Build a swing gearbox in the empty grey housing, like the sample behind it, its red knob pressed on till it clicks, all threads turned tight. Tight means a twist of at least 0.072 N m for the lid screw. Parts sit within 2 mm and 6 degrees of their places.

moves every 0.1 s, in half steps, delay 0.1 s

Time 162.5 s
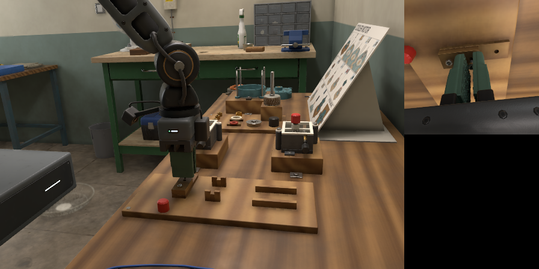C518 R489566400501600500516499599008e432455390

R512438530498390500500
R514442540498388500500
R520450549498388500500
R521458555500388500500
R524468559500386502500
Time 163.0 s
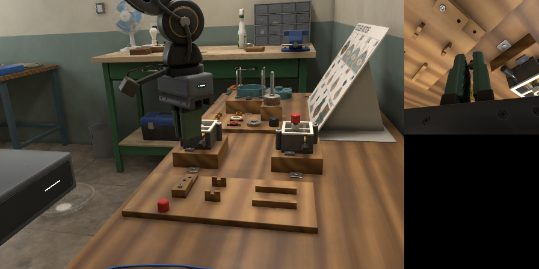C518 R492552407502600500438501579008e425451392

R524474562500386500500
R525480564500388500500
R525486566500388500500
R525494566500388500500
R526500568500386500500
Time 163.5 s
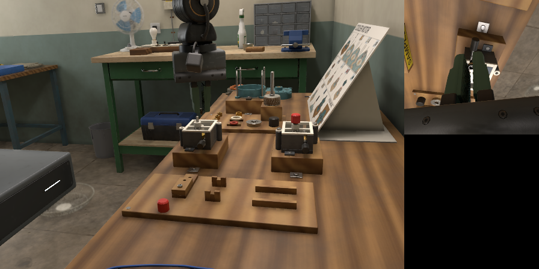C518 R499544425501600500403501477008e429455398

R526506568500386500500
R525514564500388500500
R524528559500388500500
R520540551500390500500
R513546534500408500500
